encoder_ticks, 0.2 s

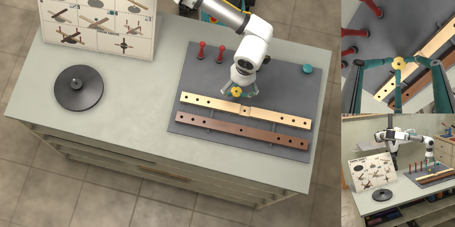R joints 114 21 -113 88 109 -75 64, 662 -62 71, 1 0 -100, 100 -6 1, 30, tips 0 -20 198, 20 12 199, -19 11 198. Torso joints 285. Base. Camera 1150 -298 1422, -29 0 -96, 4 100 -1
3349,2291,761,3046,3283,1192,2777,30,0,-20,198,20,12,199,-19,11,198,285,0,0,2048

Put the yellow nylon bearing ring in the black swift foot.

3372,2379,752,3093,3277,1172,2668,15,0,-7,194,1,0,192,1,1,191,283,0,0,2048
